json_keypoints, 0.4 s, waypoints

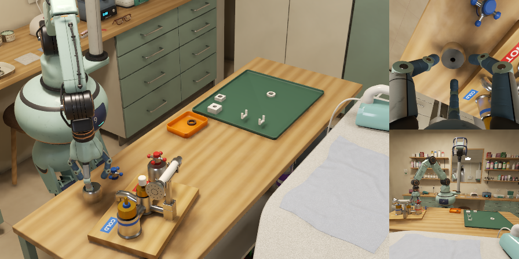R 375 -272 71, 0 0 -100, 98 18 0, 60, tips 0 -39 146, 33 19 146, -33 19 146. Base. Camera 1333 -1040 996, -51 67 -54, 81 59 -2
{"arm": {"points": [375.2, -272.3, 191.3, 335.9, -279.4, 71.3, 414.7, -264.7, 71.4], "thumb": [0.0, -38.6, 146.1], "index": [32.8, 18.8, 146.2], "middle": [-32.7, 19.1, 145.9]}, "base": [0.0, 0.0, 0.000]}

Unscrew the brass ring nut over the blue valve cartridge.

{"arm": {"points": [498.1, -311.3, 260.3, 458.7, -313.2, 140.1, 538.4, -307.4, 140.4], "thumb": [0.0, -37.4, 147.2], "index": [32.8, 18.8, 147.2], "middle": [-32.7, 19.2, 146.9]}}
